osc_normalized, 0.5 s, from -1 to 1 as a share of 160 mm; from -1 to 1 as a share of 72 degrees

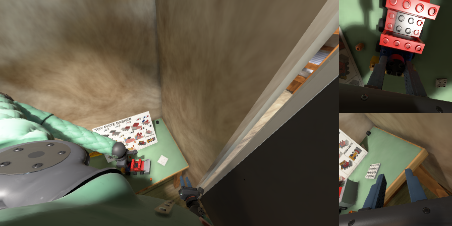R 369 43 74, 74 55 -39, 37 -81 -45, 35. L 281 440 95, -1 1 -100, -88 -47 0, 30. Base. Head 25 45. Camera 130 39 915, 64 30 -71, 42 -91 0

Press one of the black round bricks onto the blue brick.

[-0.003, 0.000, 0.001, 0.000, 0.000, 0.000, 0.37, -0.012, -0.003, -0.073, -0.007, -0.003, 0.000, 1.00, 0.000, 0.000, -0.001, 0.000, 0.000]
